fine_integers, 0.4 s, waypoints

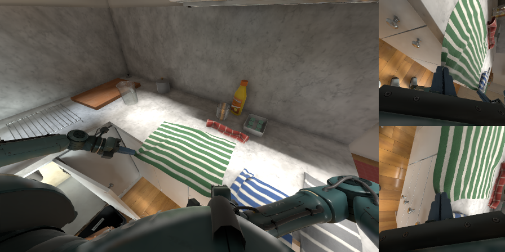R 294 -36 942, 58 13 -80, 79 16 60, 1. L 408 359 939, 37 -65 -67, 0 -72 69, 2. Base. Head 12 42. Camera 111 17 1432, 73 15 -67, 21 -98 0
29448,-3562,94200,16791,20599,6886,136,40754,35920,93883,23399,1813,4419,168,0,0,0,2088,7334

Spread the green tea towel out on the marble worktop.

29465,-3473,94223,16865,20681,6766,0,40217,36088,93851,23391,1811,4395,0,-9,-9,-3,2115,7328
